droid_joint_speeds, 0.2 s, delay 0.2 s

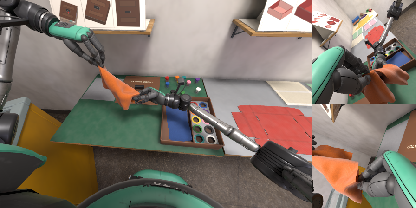R joints 43 25 -62 89 136 -33 10, 417 151 220, -53 84 13, 82 55 -16, 0, tips 13 41 125, 20 50 125, 3 50 126, -12 47 121, -28 49 110. L joints 45 54 -5 98 116 -100 -48, 427 262 367, 2 -33 -94, -7 94 -33, 0, tips 17 -45 122, 22 -56 127, 4 -50 123, -13 -47 121, -27 -49 110. Torso joints 273. Base. Head 8 46. Camera 120 11 561, 62 10 -78, 14 -99 -1

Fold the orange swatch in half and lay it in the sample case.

[0.57, 0.09, -0.21, -0.01, -0.27, -0.28, 0.33, 1.00, 0.000, 0.000, 0.000, 0.000, 0.000, 0.000, 0.000, 0.000, 0.000, 0.000, 0.000, 0.000, 0.000, 0.000, 0.000, -0.13, 0.02, 0.06, -0.08, -0.01, -0.02, -0.15, 1.00, 0.000, 0.000, 0.000, 0.000, 0.000, 0.000, 0.000, 0.000, 0.000, 0.000, 0.000, 0.000, 0.000, 0.000, 0.000, 0.000, 0.000, 0.000, 0.00, 0.00, 0.00]
